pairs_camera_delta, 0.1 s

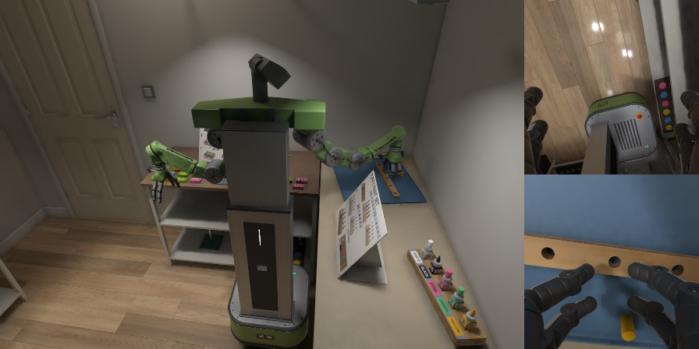R 732 -7 1822, 8 83 55, -15 -53 83, 31, tips 18 -23 147, 18 23 147, -18 23 147, -18 -23 146. L -506 94 1703, 5 84 54, 45 -50 74, 126, tips 18 74 147, 18 -74 147, -18 -74 147, -18 74 147. Base. Camera 1061, -5 -84 -54

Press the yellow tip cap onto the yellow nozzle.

R: position x=+25 y=-14 z=+3 rotation rx=+0.3 ry=+1.8 rz=-2.5 grip=+1 thumb thumb_x=+0 thumb_y=+0 thumb_z=+0 index index_x=+0 index_y=+0 index_z=+0 middle middle_x=+0 middle_y=+0 middle_z=+0 ring ring_x=+0 ring_y=+1 ring_z=+0 | L: position x=+0 y=+0 z=+0 | base forward=+0 left=+0 turn_left=+0.0
